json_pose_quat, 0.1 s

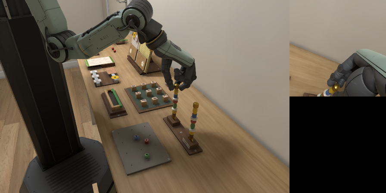R 571 271 172, 0 0 -100, 63 77 0, 9, tips 11 41 148, 37 63 151, 12 75 150, -14 50 75. Camera 979 -216 528, -64 55 -54, 65 76 0
{"arm": {"position": [0.571, 0.271, 0.172], "rotation": [0.000, -0.336, -0.942, -0.002], "gripper": 0.009, "thumb": [0.011, 0.041, 0.148], "index": [0.037, 0.063, 0.151], "middle": [0.012, 0.075, 0.150], "ring": [-0.014, 0.050, 0.075]}}

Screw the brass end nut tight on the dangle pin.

{"arm": {"gripper": 0.000, "thumb": [0.018, 0.053, 0.147], "index": [0.031, 0.058, 0.149], "middle": [0.012, 0.065, 0.148]}}
